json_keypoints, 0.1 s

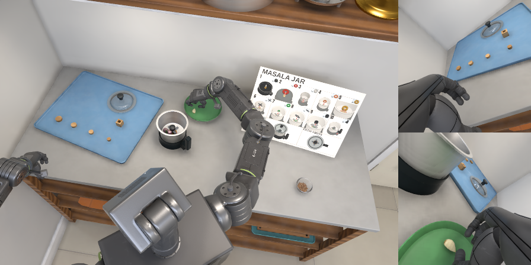R 608 -405 36, 13 -1 -99, 59 80 7, 13, tips 14 22 90, 14 57 91, 6 37 62, -8 34 55, -18 33 50. L 544 253 140, 0 0 -100, -94 33 1, 44, tips 13 -11 105, 20 -68 105, 5 -68 105, -8 -34 55, -18 -33 50. Base. Camera -97 34 1082, 46 -31 -83, -49 -87 5
{"right": {"points": [592.5, -404.1, 155.3, 598.0, -418.1, 35.1, 617.3, -391.8, 37.4], "thumb": [14.4, 21.6, 90.3], "index": [14.2, 57.1, 91.5], "middle": [5.6, 36.8, 62.1], "ring": [-8.1, 33.7, 55.4], "little": [-17.8, 33.0, 50.3]}, "left": {"points": [544.0, 252.8, 259.9, 513.1, 264.0, 140.1, 573.9, 242.5, 139.8], "thumb": [12.7, -10.8, 104.9], "index": [20.3, -67.6, 105.4], "middle": [5.4, -68.1, 105.0], "ring": [-8.0, -34.2, 55.3], "little": [-17.9, -32.8, 50.1]}, "base": [0.0, 0.0, 0.000]}

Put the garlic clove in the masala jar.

{"right": {"points": [592.4, -401.5, 134.3, 601.2, -411.3, 13.9, 620.0, -384.7, 17.6], "thumb": [14.3, 22.0, 91.2], "index": [14.0, 56.6, 91.4], "middle": [5.6, 36.8, 61.7], "ring": [-8.2, 33.7, 54.9], "little": [-17.6, 33.0, 50.4]}, "left": {"points": [544.0, 252.7, 259.9, 513.0, 264.0, 140.1, 574.0, 242.4, 139.7], "thumb": [12.6, -10.8, 104.9], "index": [20.2, -67.4, 105.3], "ring": [-8.0, -34.1, 54.6], "little": [-17.3, -32.7, 49.6]}}
